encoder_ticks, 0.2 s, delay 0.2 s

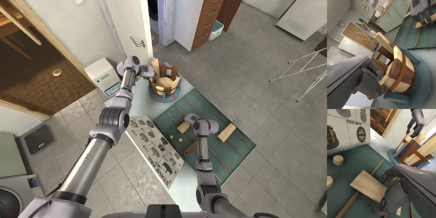R joints -4 -4 100 22 -70 -48, 424 -171 27, 0 0 -100, 72 69 0, 61, tips 15 9 125, 24 84 125, 5 84 125, -11 40 66, -27 38 60. L joints 56 -6 34 38 -66 -89, 714 89 170, 31 -6 -95, -17 98 -12, 10, tips 15 -34 124, 22 -59 126, 5 -59 125, -12 -43 56, -28 -40 51. Torso joints 569. Base. Head 0 69. Camera 216 0 856, 36 0 -93, 0 -100 0
2004,1998,3186,2303,1249,1505,61,15,9,125,24,84,125,5,84,125,-11,40,66,-27,38,60,2681,1981,2429,2482,1302,1031,10,15,-34,124,22,-59,126,5,-59,125,-12,-43,56,-28,-40,51,569,0,0,2048,2049,2830

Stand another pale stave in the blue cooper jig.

2003,1998,3183,2303,1253,1503,61,15,9,125,24,84,125,5,84,125,-11,40,67,-27,38,60,2700,1985,2376,2503,1326,1004,0,16,-46,120,22,-52,124,5,-53,122,-12,-42,56,-27,-40,51,569,0,0,2048,2049,2830
